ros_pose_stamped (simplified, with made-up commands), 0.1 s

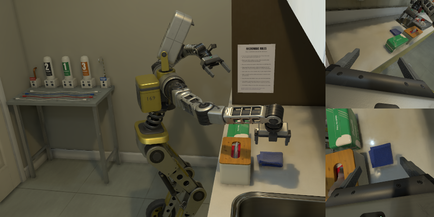R 344 -618 130, 22 48 -85, 90 -43 -1, 110. L 352 -1 260, 30 -81 -50, -94 -35 0, 110. Base. Camera -343 -1866 881, 17 91 -38, 97 -21 -8
right_pose: {position: {x: 0.3437, y: -0.6180, z: 0.1297}, orientation: {x: -0.813, y: -0.512, z: -0.232, w: 0.150}}
right_gripper: {position: 0.1100}
left_pose: {position: {x: 0.3522, y: -0.0009, z: 0.2602}, orientation: {x: 0.712, y: -0.494, z: 0.411, w: 0.283}}
left_gripper: {position: 0.1100}
base: {forward: 0.0000, left: 0.0000, turn_left: 0.000}

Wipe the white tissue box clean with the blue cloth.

right_pose: {position: {x: 0.3481, y: -0.6112, z: 0.1127}, orientation: {x: -0.813, y: -0.512, z: -0.232, w: 0.149}}
right_gripper: {position: 0.0700}
